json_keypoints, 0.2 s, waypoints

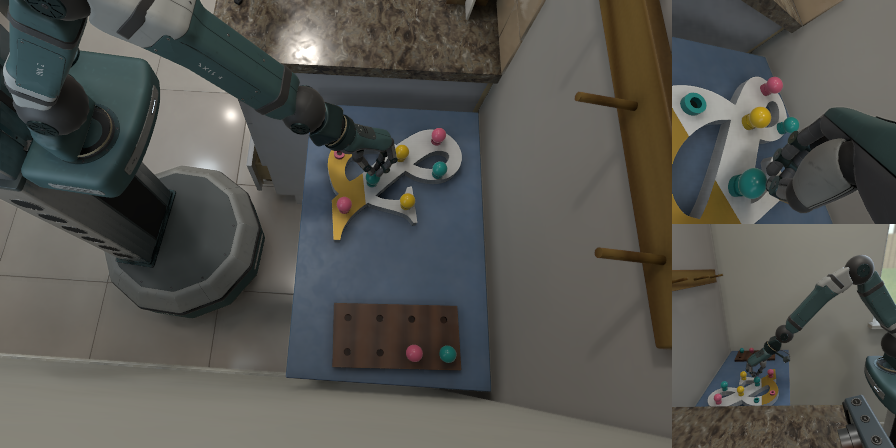R 650 30 85, 18 -26 -95, 91 41 6, 0, tips 16 41 122, 23 54 124, 6 54 124. Base. Camera 633 -366 895, -5 31 -95, 99 16 0
{"arm": {"points": [628.6, 61.4, 199.3, 641.0, 26.0, 84.8, 659.2, 34.2, 86.0], "thumb": [15.8, 41.1, 122.4], "index": [23.3, 53.8, 124.0], "middle": [6.2, 53.7, 123.7]}, "base": [0.0, 0.0, 0.000]}

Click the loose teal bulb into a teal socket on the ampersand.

{"arm": {"points": [639.4, 52.4, 197.9, 640.6, 26.8, 80.3, 659.7, 32.8, 80.9], "thumb": [16.8, 49.5, 119.3], "index": [22.0, 49.3, 122.9], "middle": [6.0, 50.3, 122.6]}}
